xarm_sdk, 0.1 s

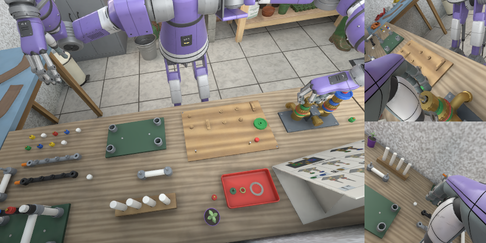R 295 -437 317, 0 0 -100, 100 0 0, 96, tips 15 -12 123, 21 106 124, 4 106 125, -13 107 122. L 457 389 129, 0 1 -100, 32 95 1, 36, tips 15 -21 125, 24 -72 126, 6 -73 126, -10 -42 59. Base. Camera 791 -78 663, -53 -1 -85, 14 99 -9
right.set_servo_cartesian([295.3, -437.3, 317.1, -179.9, -0.3, 90.0])
right.set_gripper_position(850)
right.move_thumb(14.9, -12.0, 123.1)
right.move_index(21.1, 105.6, 124.2)
right.move_middle(3.9, 106.3, 125.3)
right.move_ring(-12.6, 106.7, 121.6)
left.set_servo_cartesian([456.7, 389.0, 128.7, 179.4, -0.3, 161.4])
left.set_gripper_position(318)
left.move_thumb(15.0, -21.2, 124.9)
left.move_index(24.2, -71.8, 125.6)
left.move_middle(6.0, -72.6, 125.8)
left.move_ring(-9.8, -41.9, 59.5)
base.move(0.0, 0.0, 0.0)

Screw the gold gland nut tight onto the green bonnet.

right.set_servo_cartesian([295.1, -437.3, 316.7, -179.9, -0.2, 90.0])
left.set_servo_cartesian([455.7, 388.6, 128.9, 179.8, 0.1, 191.4])
left.set_gripper_position(324)
left.move_thumb(14.9, -20.5, 124.9)
left.move_index(24.2, -72.2, 125.6)
left.move_middle(6.0, -72.3, 124.8)
left.move_ring(-9.8, -40.9, 64.9)
base.move(0.0, 0.2, 0.0)
